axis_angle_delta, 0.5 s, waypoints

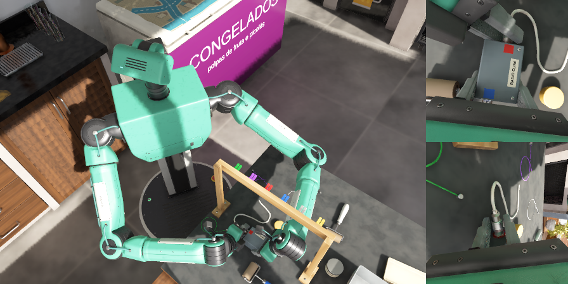R 492 160 831, -40 67 -62, -32 53 79, 24. L 564 195 826, -43 -26 -86, -51 86 0, 60. Base. Camera 939 -44 2047, -58 15 -80, 32 94 -6

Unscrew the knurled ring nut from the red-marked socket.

right position: -0.2 0.0 -0.1; rotation: -0.86 -0.52 0.00 28.0; gripper: 0.0
left position: 0.0 0.0 -0.1; rotation: 0.00 -0.89 0.45 0.6; gripper: 5.0
base: 0.0 0.0 0.0
